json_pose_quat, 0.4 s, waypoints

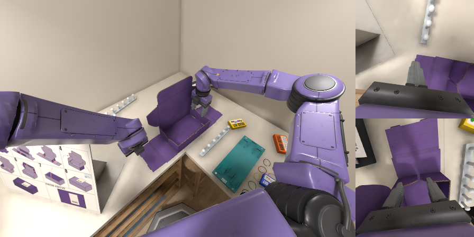R 552 -285 76, 2 0 -100, -91 -40 -2, 60. L 423 70 81, 28 13 -95, 41 -91 0, 0. Base. Head -18 50. Camera 120 -23 592, 61 -20 -76, -31 -95 0
{"right": {"position": [0.552, -0.285, 0.076], "rotation": [0.007, -0.838, 0.545, -0.007], "gripper": 0.060}, "left": {"position": [0.423, 0.070, 0.081], "rotation": [0.032, -0.965, -0.209, -0.154], "gripper": 0.000}, "base": [0.000, 0.000, 0.000], "head": [-0.314, 0.874]}

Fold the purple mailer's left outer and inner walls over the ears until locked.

{"right": {"position": [0.552, -0.286, 0.065], "rotation": [0.000, -0.839, 0.544, -0.001]}, "left": {"position": [0.427, 0.079, 0.027], "rotation": [0.025, -0.973, -0.198, -0.119]}, "base": [0.000, 0.000, -0.001], "head": [-0.315, 0.875]}
